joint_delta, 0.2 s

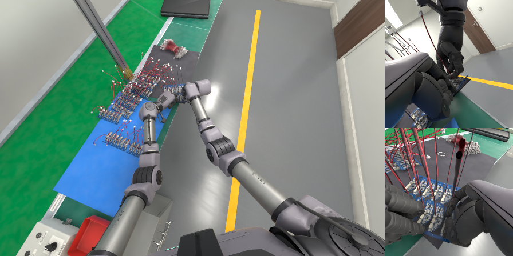R joints 42 -14 52 1 -58 23, 701 -65 10, -3 43 -90, 99 -14 -10, 0, tips 15 38 108, 21 52 110, 5 45 63, -12 43 56, -28 40 51. L joints 33 -11 63 53 -52 -68, 673 -14 14, 35 -46 -81, -49 65 -58, 0, tips 21 -44 81, 21 -49 125, 5 -44 74, -11 -40 66, -27 -38 59. Torso joints 362. Base. Camera 215 -12 700, 35 -8 -93, -21 -98 0

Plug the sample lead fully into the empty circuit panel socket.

R499500501500500500504t500493500i501508500m500499503r500499503l500499502 L499500500500500499500t500500500i500498501m500500500r500500500l500500500 B500500500
